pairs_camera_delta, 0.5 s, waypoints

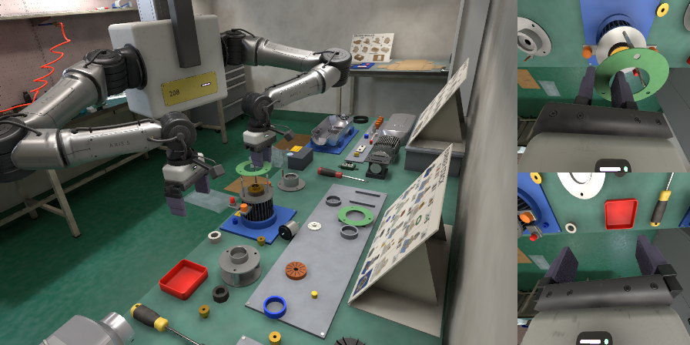R -163 63 801, 8 89 45, -39 45 -81, 94. L 9 -39 1040, 8 89 45, -65 39 -66, 29. Base. Camera 637, -8 -89 -45

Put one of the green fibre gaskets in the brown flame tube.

R: position x=+0 y=+0 z=+0 | L: position x=+2 y=+6 z=+3 grip=-29 | base forward=+0 left=+0 turn_left=+0.0
